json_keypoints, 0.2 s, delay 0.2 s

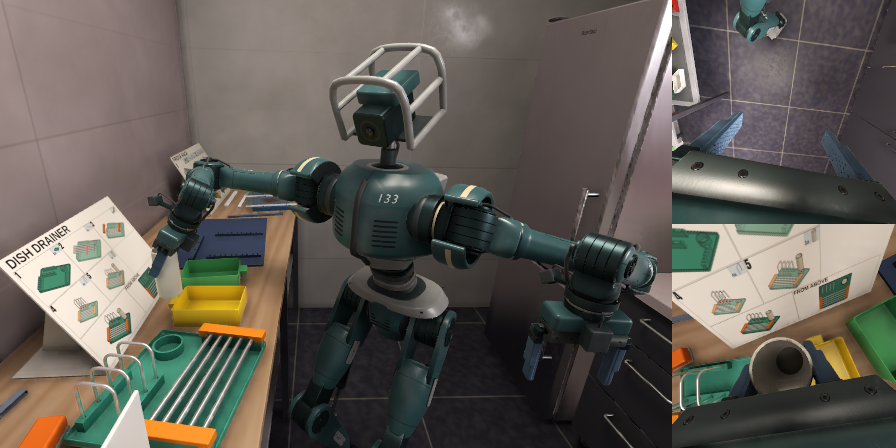R 437 -358 184, 27 -42 -87, -84 -55 1, 54. L 197 460 172, 0 0 -100, -57 82 0, 110. Base. Camera 818 452 604, -74 -57 -35, -62 79 3
{"right": {"points": [405.0, -307.8, 288.2, 468.3, -338.0, 184.0, 406.0, -378.6, 184.4]}, "left": {"points": [196.9, 460.2, 292.1, 159.8, 513.1, 171.9, 233.9, 406.3, 172.3]}, "base": [0.0, 0.0, 0.000]}

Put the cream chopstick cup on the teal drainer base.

{"right": {"points": [452.2, -236.9, 253.2, 512.2, -270.0, 148.7, 452.6, -305.8, 149.0]}, "left": {"points": [196.8, 460.3, 292.0, 159.7, 513.1, 171.8, 233.8, 406.3, 172.2]}, "base": [-0.1, 0.0, 0.000]}
